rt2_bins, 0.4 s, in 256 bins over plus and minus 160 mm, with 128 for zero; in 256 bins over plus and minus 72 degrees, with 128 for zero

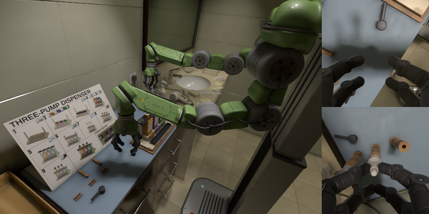R 683 -122 167, 0 -1 -100, 33 94 -1, 8, tips 18 -13 146, 18 11 146, -18 5 146, -18 -7 146. L 480 386 133, 0 0 -100, -90 -44 -1, 33, tips 19 24 146, 18 -24 147, -18 -25 146, -18 24 146. Base. Camera 150 773 650, 37 -77 -52, -87 -48 8

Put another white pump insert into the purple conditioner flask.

0 128 128 130 128 128 128 255 128 142 121 128 109 119 128 109 116 128 147 117 128 128 128 128 128 128 189 128 128 128 128 128 128 128 128 128 128 128 128 128 128 128
